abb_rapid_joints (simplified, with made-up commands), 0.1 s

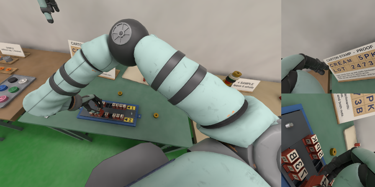R joints 121 3 -106 79 142 -114 151, 392 56 85, -34 -32 -88, 84 -53 -13, 14, tips 13 25 104, 19 51 106, 5 52 105. L joints 142 50 -101 83 -101 88 -146, 541 66 414, 0 0 -100, -100 0 0, 81, tips 13 10 103, 20 -89 104, 5 -89 105. Torso joints 239. Base. Head -23 47. Camera 133 -30 505, 53 -27 -81, -39 -92 5
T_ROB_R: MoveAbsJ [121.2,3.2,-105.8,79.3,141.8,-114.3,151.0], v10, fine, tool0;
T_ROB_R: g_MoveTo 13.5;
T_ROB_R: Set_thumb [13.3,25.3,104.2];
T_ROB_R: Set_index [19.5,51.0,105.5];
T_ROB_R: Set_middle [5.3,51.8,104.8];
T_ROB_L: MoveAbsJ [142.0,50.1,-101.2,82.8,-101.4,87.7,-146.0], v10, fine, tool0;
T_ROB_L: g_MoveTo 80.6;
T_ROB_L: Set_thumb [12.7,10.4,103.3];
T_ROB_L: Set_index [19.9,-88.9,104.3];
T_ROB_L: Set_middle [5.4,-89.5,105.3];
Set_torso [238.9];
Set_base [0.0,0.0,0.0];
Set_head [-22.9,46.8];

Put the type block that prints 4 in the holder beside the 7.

T_ROB_R: MoveAbsJ [121.2,3.3,-105.8,79.3,141.7,-114.2,150.9], v10, fine, tool0;
T_ROB_R: g_MoveTo 0.3;
T_ROB_R: Set_thumb [15.0,36.0,101.1];
T_ROB_R: Set_index [18.4,44.6,103.5];
T_ROB_R: Set_middle [5.1,47.1,102.9];
T_ROB_L: MoveAbsJ [142.0,50.0,-101.2,82.7,-101.4,87.7,-146.0], v10, fine, tool0;
T_ROB_L: Set_thumb [12.7,10.3,103.3];
T_ROB_L: Set_index [20.0,-89.0,104.3];
Set_base [0.0,-0.1,0.0];
